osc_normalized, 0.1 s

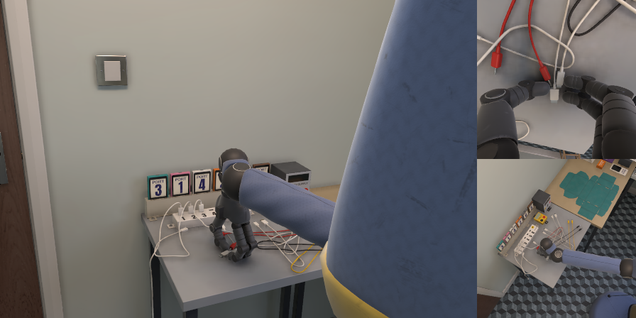R 754 -335 3, 0 0 -100, -100 6 0, 21, tips 0 -23 159, 15 21 160, -15 21 160. Base. Camera 47 349 602, 67 -67 -31, -70 -72 4

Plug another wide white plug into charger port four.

[0.007, -0.003, -0.015, 0.000, 0.000, 0.035, 0.72, 0.000, 0.000, 0.000, 0.000, 0.000, 0.000, 0.000, 0.000, 0.000, 0.000, 0.000, 0.000]
